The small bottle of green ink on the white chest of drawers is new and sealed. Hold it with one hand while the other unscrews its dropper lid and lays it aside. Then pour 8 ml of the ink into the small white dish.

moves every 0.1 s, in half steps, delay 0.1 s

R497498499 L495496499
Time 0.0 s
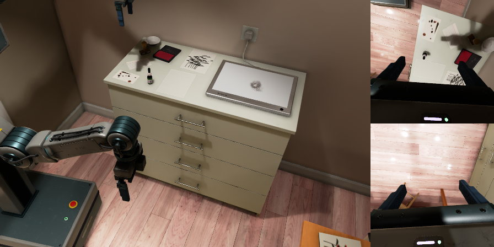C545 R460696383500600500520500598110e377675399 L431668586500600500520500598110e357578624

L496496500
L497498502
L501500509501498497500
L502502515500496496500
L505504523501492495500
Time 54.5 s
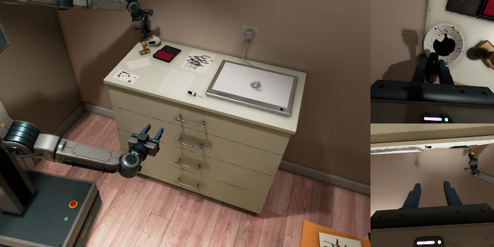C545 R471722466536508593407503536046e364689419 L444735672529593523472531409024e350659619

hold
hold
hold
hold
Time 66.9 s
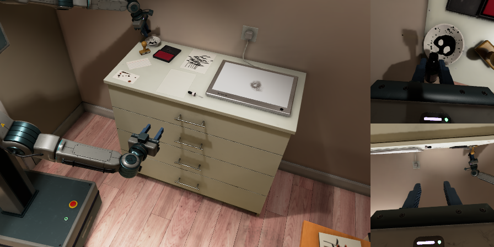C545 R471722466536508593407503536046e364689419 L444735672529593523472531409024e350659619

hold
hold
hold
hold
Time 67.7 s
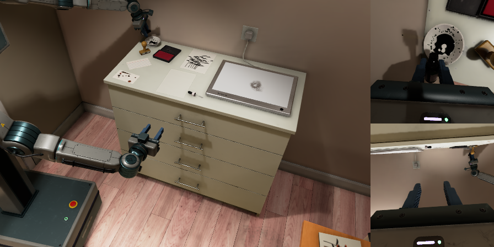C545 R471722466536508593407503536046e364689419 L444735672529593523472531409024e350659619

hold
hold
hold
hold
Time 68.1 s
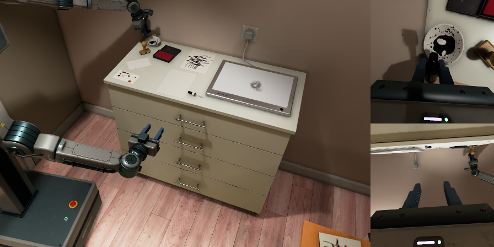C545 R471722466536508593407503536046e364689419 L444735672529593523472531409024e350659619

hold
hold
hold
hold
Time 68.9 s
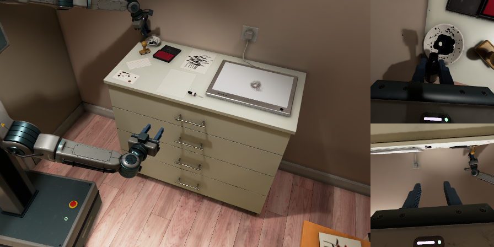C545 R471722466536508593407503536046e364689419 L444735672529593523472531409024e350659619

hold
hold
hold
hold
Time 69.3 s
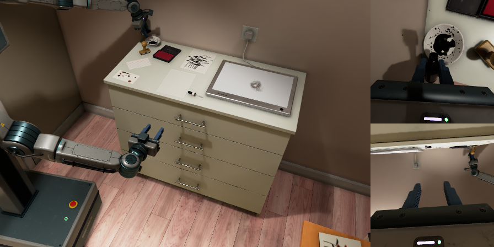C545 R471722466536508593407503536046e364689419 L444735672529593523472531409024e350659619

hold
hold
hold
hold
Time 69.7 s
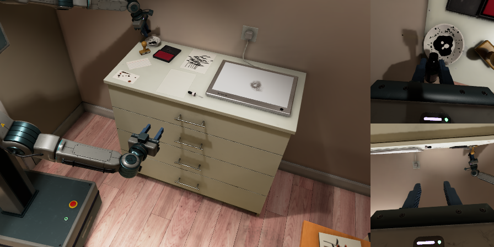C545 R471722466536508593407503536046e364689419 L444735672529593523472531409024e350659619

hold
hold
hold
hold
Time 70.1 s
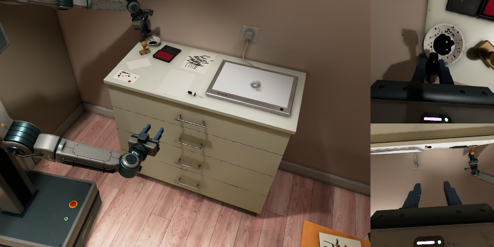C545 R471722466536508593407503536046e364689419 L444735672529593523472531409024e350659619

hold
hold
hold
hold
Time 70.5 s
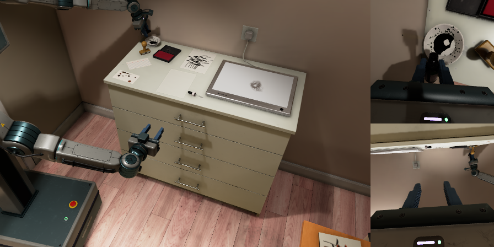C545 R471722466536508593407503536046e364689419 L444735672529593523472531409024e350659619

hold
hold
hold
hold
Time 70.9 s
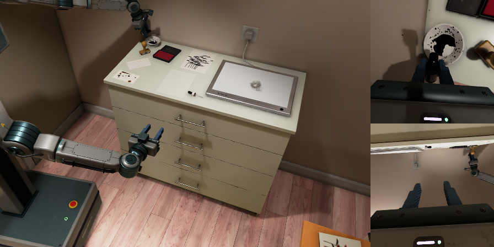C545 R471722466536508593407503536046e364689419 L444735672529593523472531409024e350659619

hold
hold
hold
hold
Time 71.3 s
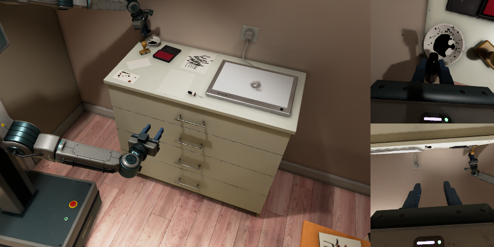C545 R471722466536508593407503536046e364689419 L444735672529593523472531409024e350659619

hold
hold
hold
hold
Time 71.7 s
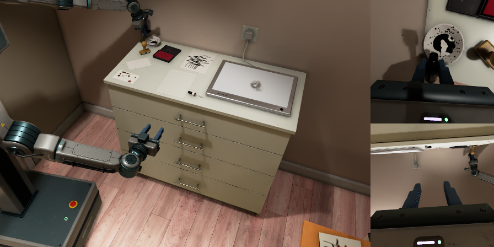C545 R471722466536508593407503536046e364689419 L444735672529593523472531409024e350659619

hold
hold
hold
hold
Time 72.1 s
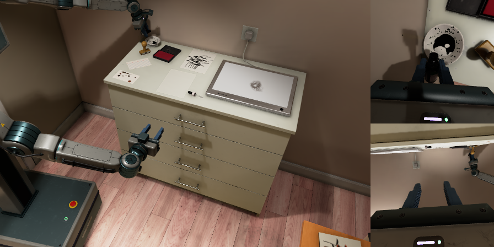C545 R471722466536508593407503536046e364689419 L444735672529593523472531409024e350659619

hold
hold
hold
hold
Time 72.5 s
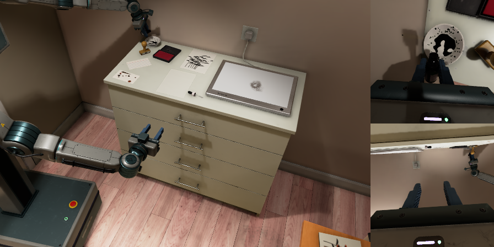C545 R471722466536508593407503536046e364689419 L444735672529593523472531409024e350659619

hold
hold
hold
hold
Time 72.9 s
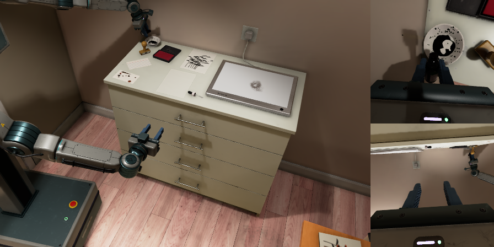C545 R471722466536508593407503536046e364689419 L444735672529593523472531409024e350659619

hold
hold
hold
hold
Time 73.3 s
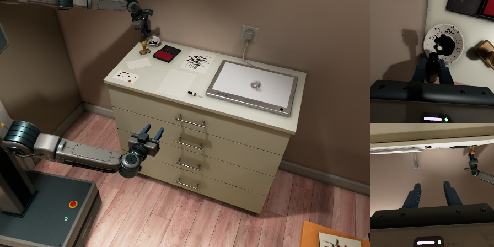C545 R471722466536508593407503536046e364689419 L444735672529593523472531409024e350659619

hold
hold
hold
hold
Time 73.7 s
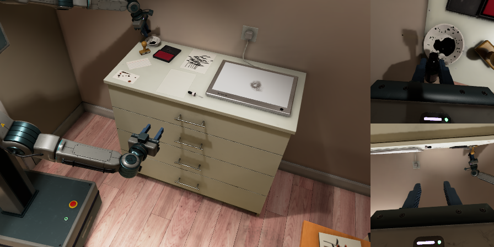C545 R471722466536508593407503536046e364689419 L444735672529593523472531409024e350659619

hold
hold
hold
hold
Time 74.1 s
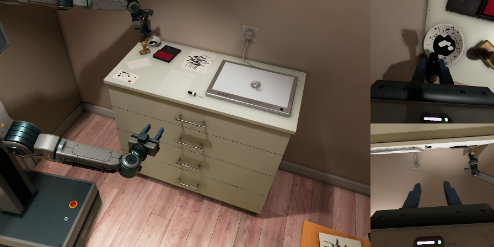C545 R471722466536508593407503536046e364689419 L444735672529593523472531409024e350659619

hold
hold
hold
hold
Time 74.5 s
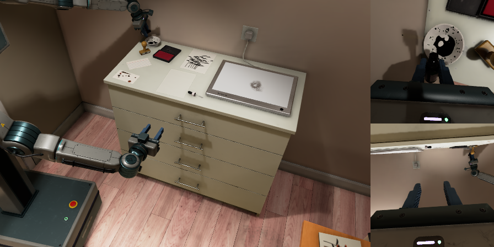C545 R471722466536508593407503536046e364689419 L444735672529593523472531409024e350659619

hold
hold
hold
hold
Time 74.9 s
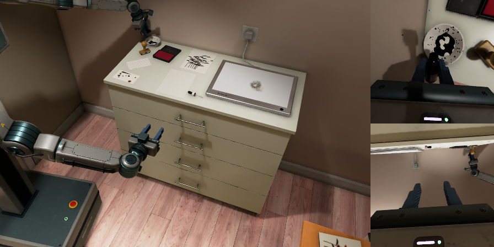C545 R471722466536508593407503536046e364689419 L444735672529593523472531409024e350659619

hold
hold
hold
hold
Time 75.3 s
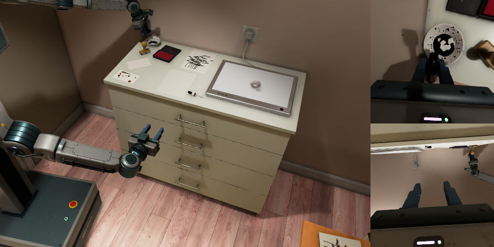C545 R471722466536508593407503536046e364689419 L444735672529593523472531409024e350659619

hold
hold
hold
hold
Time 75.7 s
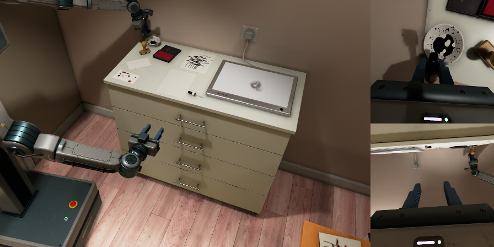C545 R471722466536508593407503536046e364689419 L444735672529593523472531409024e350659619

hold
hold
hold
hold
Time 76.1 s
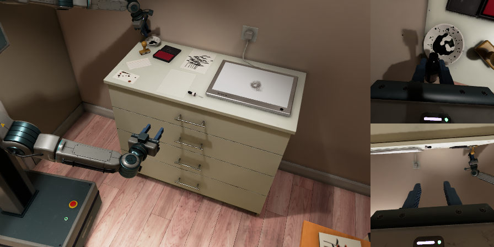C545 R471722466536508593407503536046e364689419 L444735672529593523472531409024e350659619

hold
hold
hold
hold
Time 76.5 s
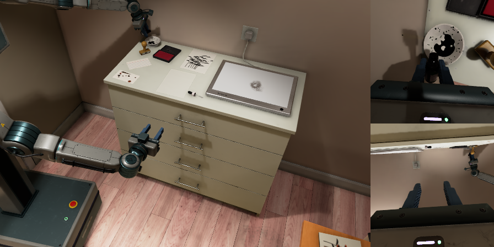C545 R471722466536508593407503536046e364689419 L444735672529593523472531409024e350659619

hold
hold
hold
hold
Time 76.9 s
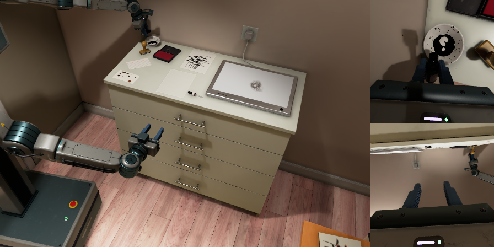C545 R471722466536508593407503536046e364689419 L444735672529593523472531409024e350659619

hold
hold
hold
hold
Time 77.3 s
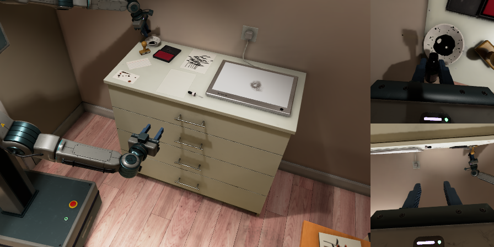C545 R471722466536508593407503536046e364689419 L444735672529593523472531409024e350659619

hold
hold
hold
hold
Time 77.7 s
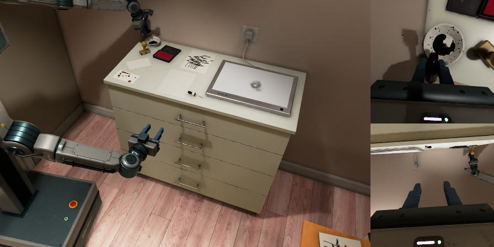C545 R471722466536508593407503536046e364689419 L444735672529593523472531409024e350659619

hold
hold
hold
hold
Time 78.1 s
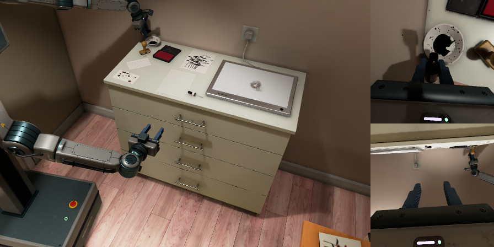C545 R471722466536508593407503536046e364689419 L444735672529593523472531409024e350659619

hold
hold
hold
L496498498502500508500
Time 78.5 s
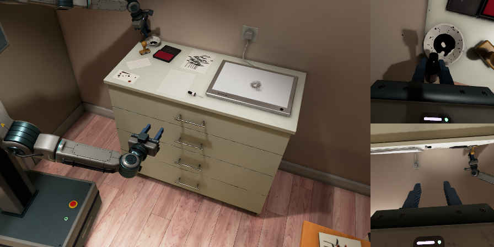C545 R471722466536508593407503536046e364689419 L444735672529593523472531409024e350659619

L495502499509500518500
L494506501513500529500
L494506501517500536500
L493504500517500536500
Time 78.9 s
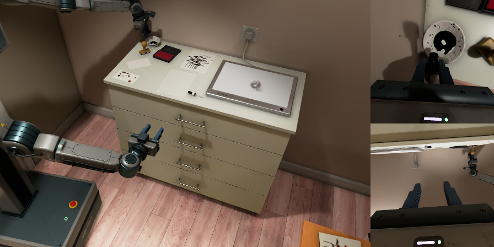C545 R471722466536508593407503536046e364689419 L443736672520594527469532411024e353661616

L493500500518500534500
L493496500517500532500
L493494500516500530500
L493492500514498531500
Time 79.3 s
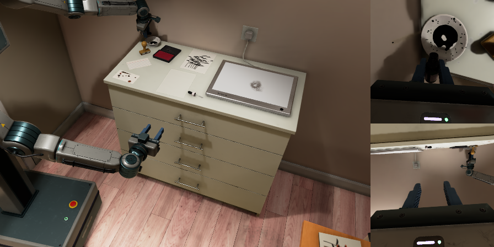C545 R471722466536508593407503536046e364689419 L443737673502593536462534414024e363664610

L495492499514500531500
L495492496514500527500
L495492496512500523500
hold
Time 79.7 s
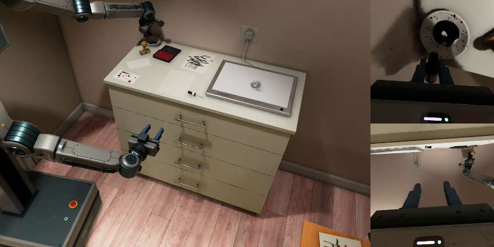C545 R471722466536508593407503536046e364689419 L443736673487589543457534416024e374664603

hold
hold
hold
hold
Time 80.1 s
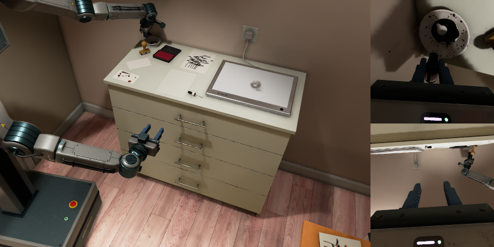C545 R471722466536508593407503536046e364689419 L442736673482588545456534417024e378664600

hold
hold
hold
L496496498497500490500
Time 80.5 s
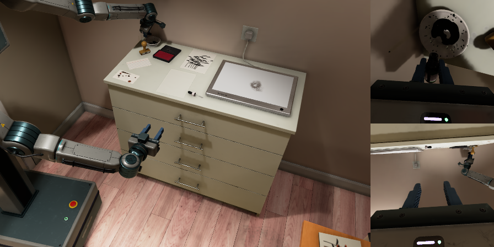C545 R471722466536508593407503536046e364689419 L442736673482588545456534417024e378664600

L498496497491500482500
L497498499487500471500
L499496498483500464500
L498496497481500460500
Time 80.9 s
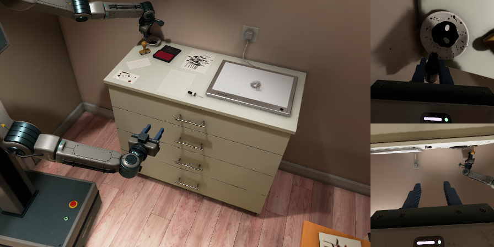C545 R471722466536508593407503536046e364689419 L443736673491591541459534415024e373665604

L501494495480500459500
L503492493480500459500
L503488493481500458500
L503486493483500461500
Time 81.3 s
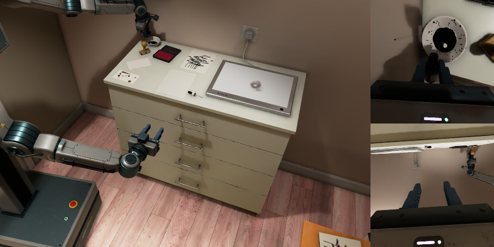C545 R471722466536508593407503536046e364689419 L443736673512594531467533412024e360663612

L501486495485500467500
L500488496489500478500
hold
hold
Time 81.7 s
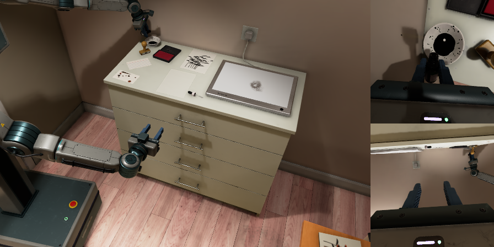C545 R470722466536508593407503536046e364689419 L444735672528593523473531409024e351659618

hold
hold
hold
hold
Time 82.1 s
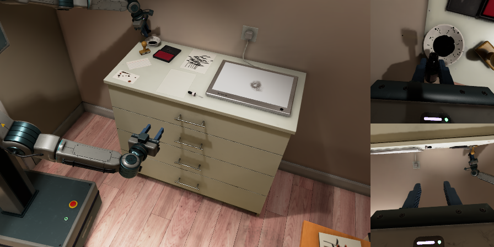C545 R471722466536508593407503536046e364689419 L444735672529593523473531409024e350659619

hold
L496496500
hold
hold
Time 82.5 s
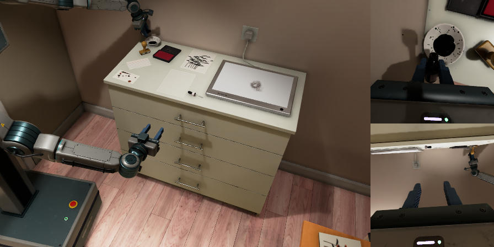C545 R471722466536508593407503536046e364689419 L444735672529593523473531409024e350659619

L496496498
hold
hold
L512492481496504493500
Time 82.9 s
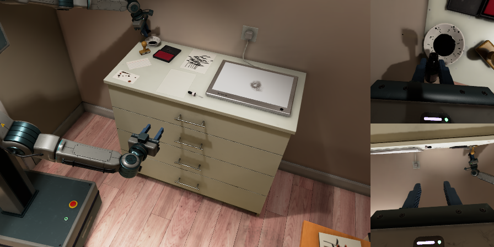C545 R471722466536508593407503536046e364689419 L444735672529593523473531409024e350659619

L529488463492506486500
L554482435486510478500
L570476411481514472500
L575474389476518468500
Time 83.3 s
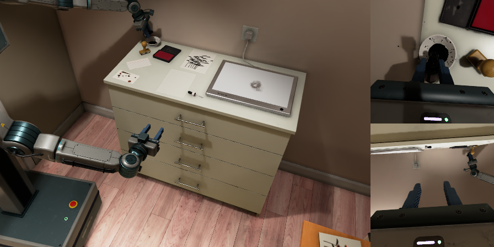C545 R471722466536508593407503536046e364689419 L449734666537591517472529408024e350659619

L573474378473520467500
L566478371470522467500
L557480367470524467500
L547484362470524469500
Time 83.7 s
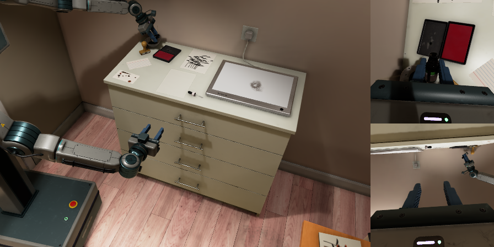C545 R471722466536508593407503536046e364689419 L462731647554584499466521408024e349661618

L536488359471526471500
L525492356469526472500
L517494354469526472500
L507494353467526473500
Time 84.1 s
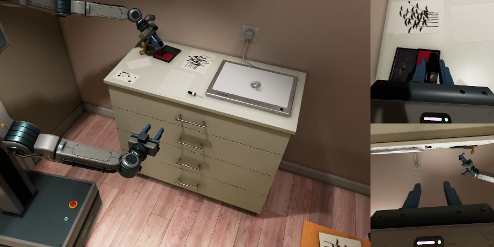C545 R471722466536508593407503536046e364689419 L468729624565573477456512411024e347666615

L497498352467526473500
L487500356469524472500
L478502356468524470500
L469502360468522470500
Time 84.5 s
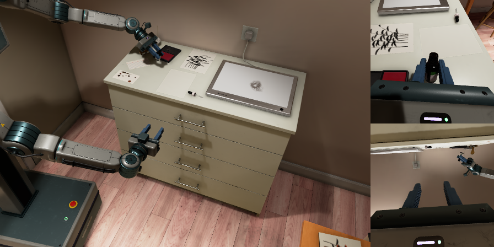C545 R471722466536508593407503536046e364689419 L468730601570557456445504417024e344672611

L462502364470520469500
L454504371470516469500
L451508380471514468500
L458522408477510474500
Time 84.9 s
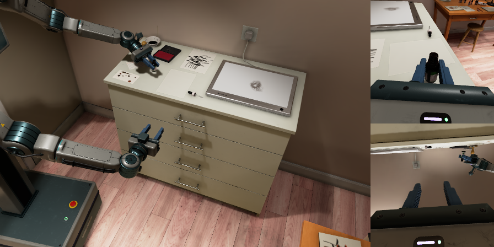C545 R471722466536508593407503536046e364689419 L462731579572536441437500423024e338681606

L469534437484506482500
L482542466491502489500
L491544485
L495534496
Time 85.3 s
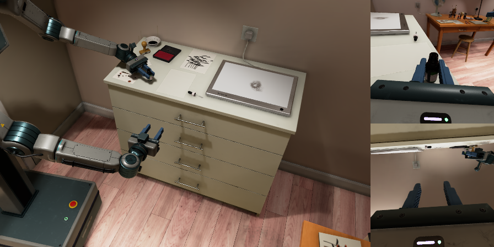C545 R471722466536508593407503536046e364689419 L458737569573522436434500425024e334688598

L496524498500500500516
hold
hold
hold
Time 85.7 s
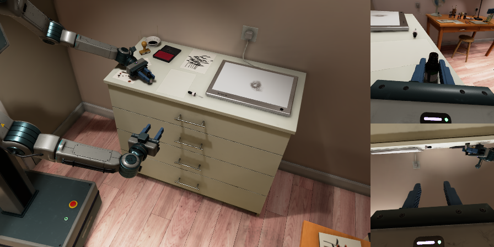C545 R471722466536508593407503536046e364689419 L457741569573522436434500425037e335691595

L497498499
L490494506
L481490514
L466482528
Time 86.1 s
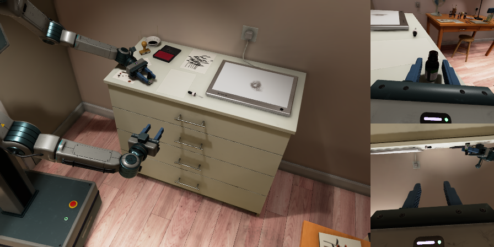C545 R471722466536508593407503536046e364689419 L457741569573522436434500425040e335691595

L455472537
L449452543
L449434540
L457430533
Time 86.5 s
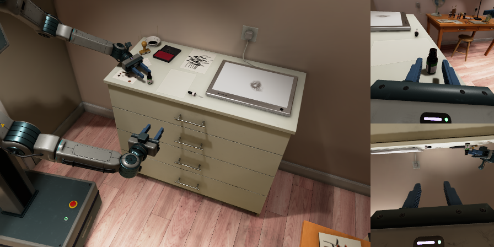C545 R471722466536508593407503536046e364689419 L450736575574522436434500425040e329686601

L467438522
L479458512
hold
hold
